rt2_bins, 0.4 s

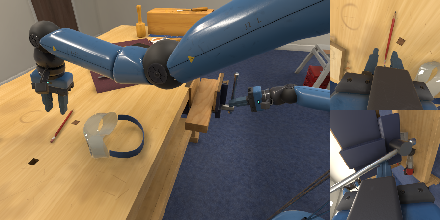R 540 -12 740, 66 67 -34, -24 -24 -94, 0. L 605 649 896, 17 18 -97, -48 -85 -24, 34. Camera -46 595 1253, 75 -36 -56, -45 -89 -3

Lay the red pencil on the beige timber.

0 131 124 131 128 128 128 254 129 127 128 128 128 128 163
